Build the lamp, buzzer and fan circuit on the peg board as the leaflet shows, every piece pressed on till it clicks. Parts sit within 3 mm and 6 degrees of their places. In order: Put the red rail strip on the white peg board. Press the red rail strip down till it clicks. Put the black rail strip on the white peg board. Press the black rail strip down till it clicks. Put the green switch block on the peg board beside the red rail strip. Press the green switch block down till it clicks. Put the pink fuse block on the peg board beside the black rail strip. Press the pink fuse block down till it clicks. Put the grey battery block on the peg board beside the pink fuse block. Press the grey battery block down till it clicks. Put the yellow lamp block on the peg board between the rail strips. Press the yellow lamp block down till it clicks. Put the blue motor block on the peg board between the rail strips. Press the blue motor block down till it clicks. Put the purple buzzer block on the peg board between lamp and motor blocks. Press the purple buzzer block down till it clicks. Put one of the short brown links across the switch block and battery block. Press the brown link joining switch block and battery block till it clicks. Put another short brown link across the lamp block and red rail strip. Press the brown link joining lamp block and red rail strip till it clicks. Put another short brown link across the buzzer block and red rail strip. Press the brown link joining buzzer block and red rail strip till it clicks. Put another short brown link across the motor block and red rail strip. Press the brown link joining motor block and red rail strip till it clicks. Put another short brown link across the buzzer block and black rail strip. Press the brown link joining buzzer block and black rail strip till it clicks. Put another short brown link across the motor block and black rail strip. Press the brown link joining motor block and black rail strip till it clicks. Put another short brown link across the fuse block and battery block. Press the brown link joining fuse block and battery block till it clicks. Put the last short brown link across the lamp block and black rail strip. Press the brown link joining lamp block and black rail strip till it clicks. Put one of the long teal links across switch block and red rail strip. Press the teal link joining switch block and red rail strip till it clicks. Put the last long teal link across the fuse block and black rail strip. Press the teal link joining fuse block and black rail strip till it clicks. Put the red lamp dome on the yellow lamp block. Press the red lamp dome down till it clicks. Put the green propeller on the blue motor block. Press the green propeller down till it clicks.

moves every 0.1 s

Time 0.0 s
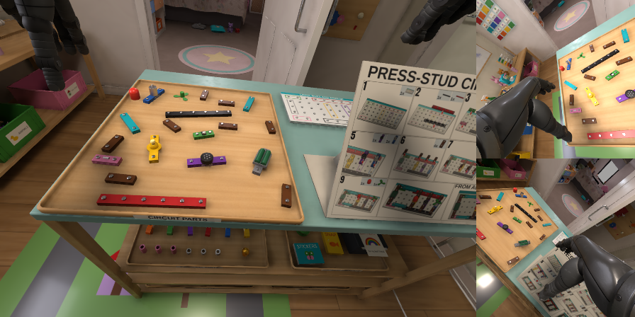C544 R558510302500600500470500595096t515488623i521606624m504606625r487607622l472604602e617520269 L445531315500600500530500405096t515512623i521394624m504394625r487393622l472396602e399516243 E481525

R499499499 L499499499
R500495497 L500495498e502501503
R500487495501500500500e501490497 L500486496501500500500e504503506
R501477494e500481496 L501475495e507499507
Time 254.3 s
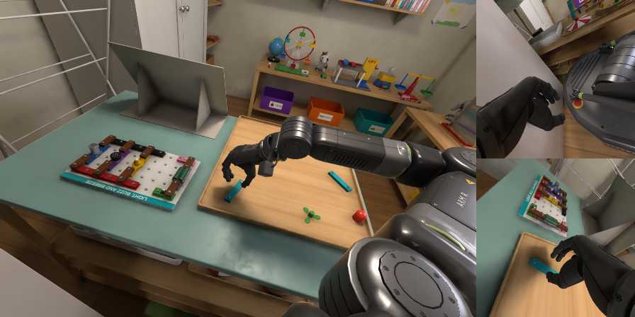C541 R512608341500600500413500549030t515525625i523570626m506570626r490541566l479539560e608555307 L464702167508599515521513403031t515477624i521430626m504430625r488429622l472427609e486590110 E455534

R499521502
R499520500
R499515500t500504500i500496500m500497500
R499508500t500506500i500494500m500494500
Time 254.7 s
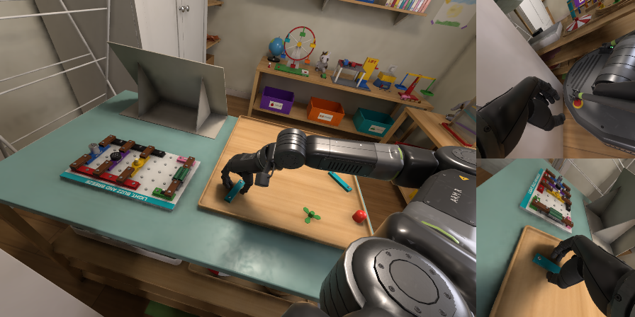C541 R512616342500600500413500549029t515525625i523569626m506569626r490541566l479539560e607554308 L464702167508599515521513403031t515477624i521430626m504430625r488429622l472427609e486590110 E455534

R499504500i500494500
Rt500505500i500494500m500494500
Rt500505500i500494500m500494500
Rt500501500i500498500m500494500
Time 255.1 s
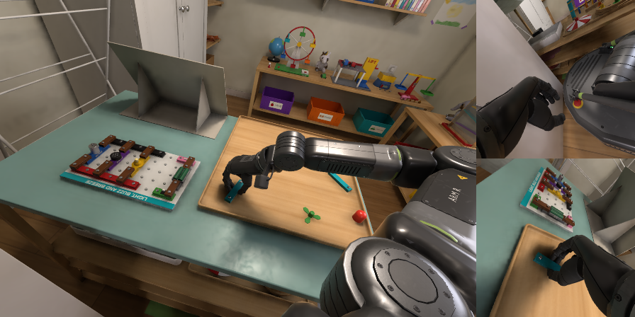C541 R512617342500600500413500549018t515530625i524563626m506563626r490541566l479539560e607554308 L464702167508599515521513403031t515477624i521430626m504430625r488429622l472427609e486590110 E455534

Rt500506498i500497499m500498499
Rt501515495i499494498m500496497r500500498l500500498
Rt502522492i499491496m500493495r500500497
Rt502521492i498490496m499491495l501500497
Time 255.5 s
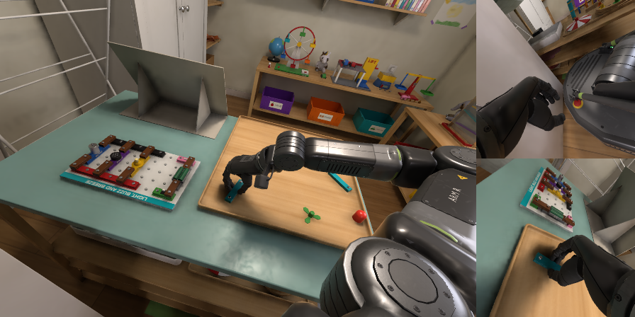C541 R512617342500600500413500549015t515532624i524562626m507562625r490541564l478539558e607554308 L464702167508599515521513403031t515477624i521430626m504430625r488429622l472427609e486590110 E455534

Ri498489496m499489496r500500497
Rt502520493r500500497l501501498
Rm500490496l500500498
Rr500500497l500500498
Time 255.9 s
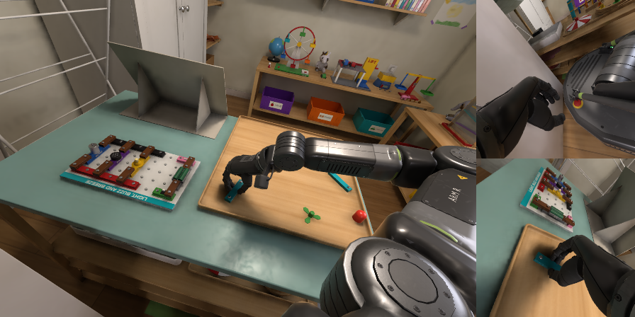C541 R512617342500600500413500549015t515532624i524562625m506562625r490540561l479540556e607554308 L464702167508599515521513403031t515477624i521430626m504430625r488429622l472427609e486590110 E455534

R499494500
R499485500r500501497l500501498
R492474500500501500500
R478465498500502500500
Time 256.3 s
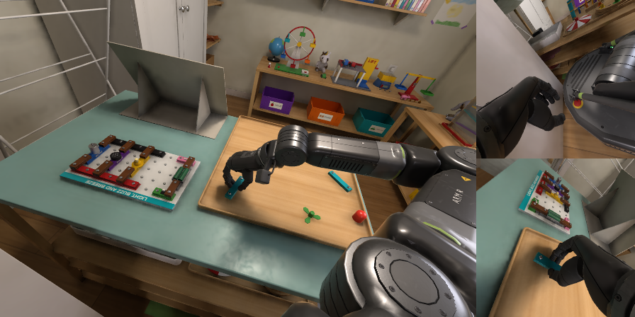C541 R512612342500600500413500550015t515532624i524562625m507562625r491541558l479540553e607554308 L464702167508599515521513403031t515477624i521430626m504430625r488429622l472427609e486590110 E455534

R467468497500509499500r499501498l500501498
R462480496500521499500
R459492497500530500500
R455497496500533501500
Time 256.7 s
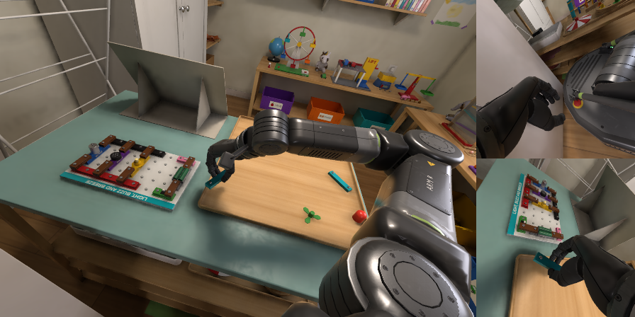C541 R498603340501600500428501570015t515532624i524562625m507562625r490542556l478541551e594556322 L464702167508599515521513403031t515477624i521430626m504430625r488429622l472427609e486590110 E455534

R450498495500534501500e424501546
R446499495500534500500e411500541
R444499495500534500500e406500531
R444501494500534500500e405502520
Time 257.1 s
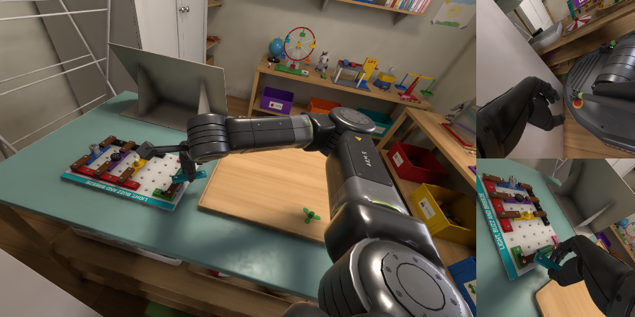C541 R476603338500600499469500595015t515532624i524562625m507562625r490542556l478541551e560557339 L464703167508599515521513403031t515477624i521430626m504430625r488429622l472427609e486591110 E455534

R450500494500533500500e413496508
R457501494500533499500e423485499
R462501496500528500500t503520494r500501500e435477492
R463505496500519500500e447478489
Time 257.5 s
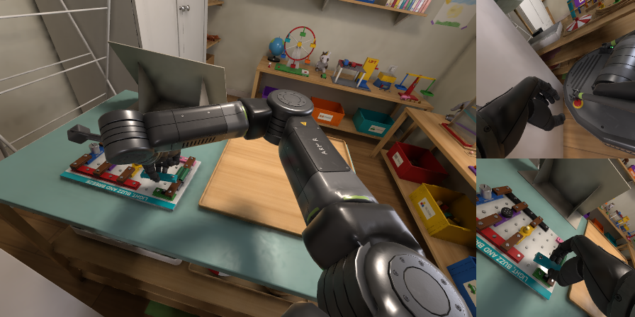C541 R458603336500600500514500599015t515532624i524561625m507562625r490542556l478541551e528551339 L465702167508599515521513403031t515477624i521430626m504430625r488429622l472427609e487590110 E455534

R470510497500511500500e462485490
R482513499e478489493
R493511500e490492496
R499506501
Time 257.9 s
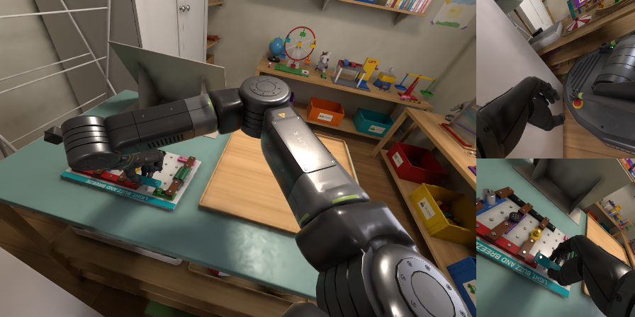C541 R450608335501600500523500597015t515532625i524561625m507562625r490543556l478541551e517546336 L465702167509598515521513403031t515477624i521430626m504430625r488429622l472427609e487590110 E455534

hold
hold
hold
R500501500
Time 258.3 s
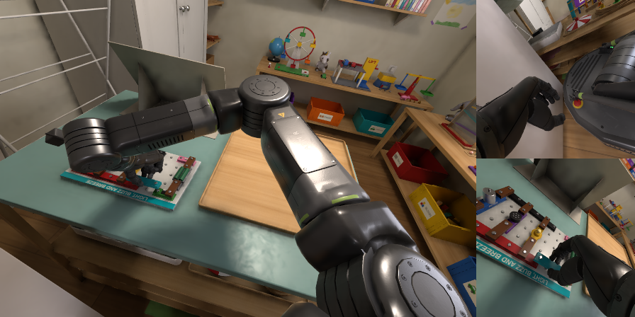C541 R450608335500600500523500597015t515532625i524561625m507562625r490543556l478541551e517546336 L465702167509598515521513403031t515477624i521430626m504430625r488429622l472427609e487590110 E455534

R501504500
R501507500501501500500
R501509501
R500507501500500500500
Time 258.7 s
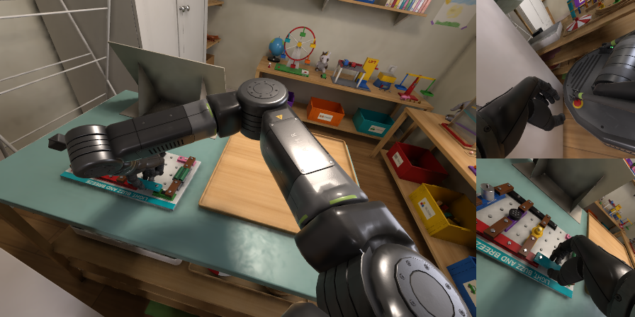C541 R450611335500600501524499597015t515532625i524561625m507562625r490543556l478541551e516547336 L465702167509598515521513403031t515477624i521430626m504430625r488429622l472427609e487590110 E455534

R500505500
R500504500
R500505500
R500504501
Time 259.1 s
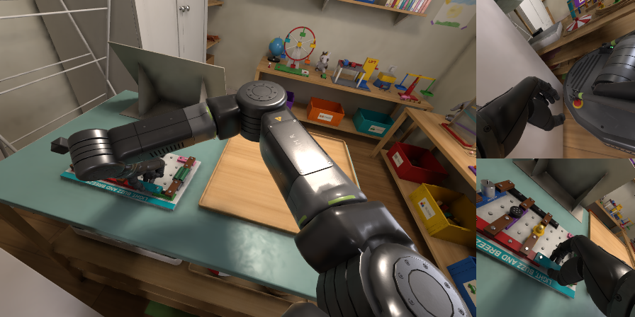C541 R450613335500600500524500597015t515532625i524561625m507561625r490543556l478541551e516549336 L465702167508598515521513403031t515477624i521430626m504430625r488429622l472427609e487590110 E455534

R500503501
hold
R500503500
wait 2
R500501501t501511497i499495499m499495498
R500500501t500499500i500499500m500499500
Ri500501500m500501500
Rt500499500i500502500m500502500
R500500500t500499500i500503500m500502500
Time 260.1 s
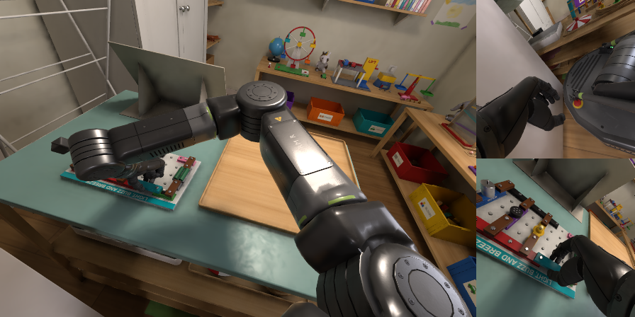C541 R450613335500600500524500597019t515529625i524563626m506563625r490543556l478541551e516549336 L465702167508598515521513403031t515477624i521430626m504430625r488429622l472427609e487590110 E455534

Rt500498500i500503500m500503500
Rt500497500m500503500
Rm500502500r500499502l500499501
Ri500501500r500497503l501497503
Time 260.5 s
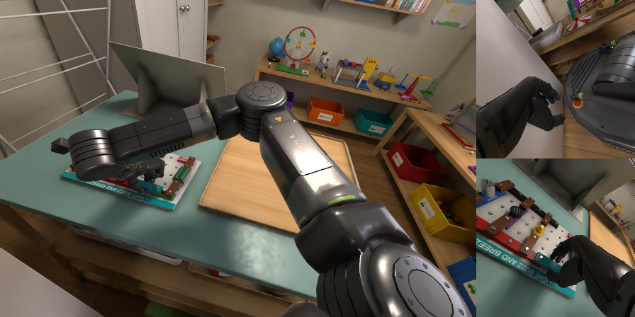C541 R450613335500600500524500597024t515527625i524566626m506566625r490542556l478541551e516549336 L465702167509598515521513403031t515477624i521430626m504430625r488429622l472427609e487590110 E455534

R500498500t500499500i500502500m500501500r500498506l501498505
R500493500t500498500i500503500m500502500r500499504l500499503
R499488500i500502500m500502500r500500503l500500502
R498489495r500500502l500500502
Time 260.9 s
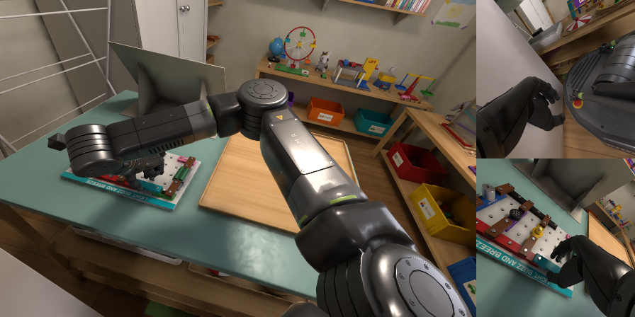C541 R450610335500600500524500597028t515525625i524568626m507568625r490540562l478539556e516548336 L465702167509598515521513403031t515477624i521430626m504430625r488429622l472427609e487590110 E455534

R497494490r500500502e494489497
R497498489r500500502l501500502e493487496
R498500491r500500502l501500502e494489496
R499502495r500500502
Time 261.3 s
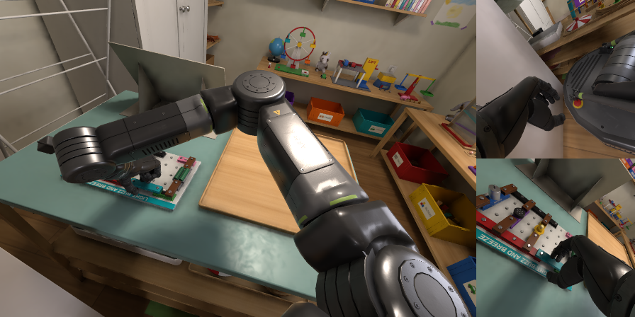C541 R449610331500600500524500597029t515525625i524568626m507568625r490540565l479539558e514544335 L465703167509598515521513403031t515477624i521430626m504430625r488429622l472427609e487591110 E455534

R499503498r500500502
R500506500l500500501
R500507501
R500508501
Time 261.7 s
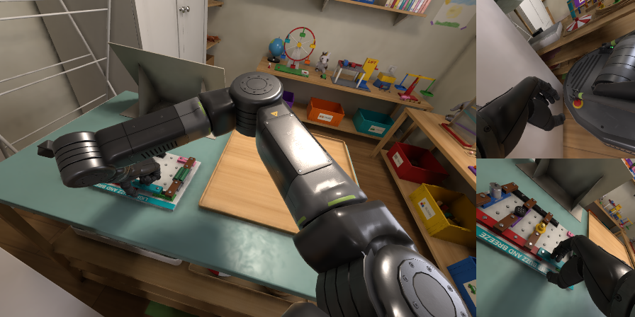C541 R448611331500600501524499597028t515525625i523568625m506568625r490540566l479539560e513545335 L465703167508598515521513403031t515477624i521430626m504430625r488429622l472427609e487591111 E455534

R500511500499500500500
R501514500
R500515500m500502501
Ri501502501
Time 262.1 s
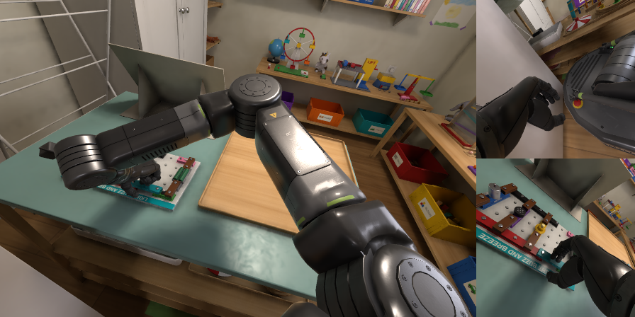C541 R448612332499600503524498597027t515525625i523567624m506567624r490540566l479539560e512546335 L464703168508598515521513403031t515477624i521430626m504430625r488429622l472427609e486591111 E455534

hold
Ri501504502m500503502
Rm500504503
hold
R501509499i501505502
R501499499i502505502m501505503
